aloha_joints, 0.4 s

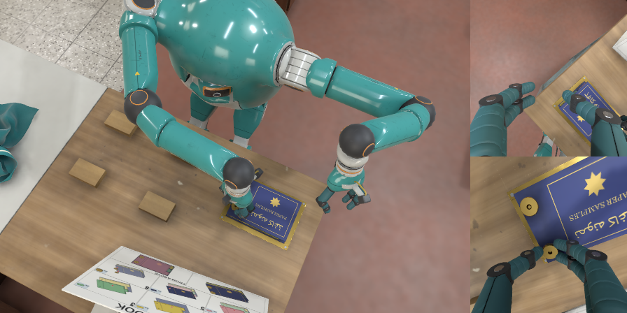R joints 127 2 -68 56 -89 95 -166, 440 222 48, -2 1 -100, 38 93 1, 16, tips 0 -17 145, 12 15 146, -12 17 146. L joints -4 92 65 122 -87 110 -16, 368 467 156, 24 18 -95, 68 -73 4, 41, tips 0 30 145, 12 -29 147, -12 -28 146. Torso joints 365. Base. Camera 778 312 1127, -40 -13 -91, -40 91 5
[-0.078, 1.606, 1.137, 2.134, -1.519, 1.917, -0.276, 0.33, 0.000, 0.030, 0.145, 0.012, -0.029, 0.147, -0.012, -0.028, 0.146, 2.218, 0.029, -1.190, 0.976, -1.558, 1.666, -2.906, 0.13, 0.000, -0.017, 0.145, 0.012, 0.015, 0.146, -0.012, 0.017, 0.146, 0.365, 0.000, 0.000, 0.000]

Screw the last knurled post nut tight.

[-0.079, 1.606, 1.135, 2.136, -1.520, 1.916, -0.275, 0.33, 0.000, 0.030, 0.145, 0.012, -0.029, 0.147, -0.012, -0.028, 0.146, 2.205, 0.019, -1.167, 0.968, -1.584, 1.682, -2.104, 0.01, 0.000, -0.007, 0.141, 0.012, 0.007, 0.143, -0.012, 0.009, 0.144, 0.366, 0.000, 0.000, 0.000]
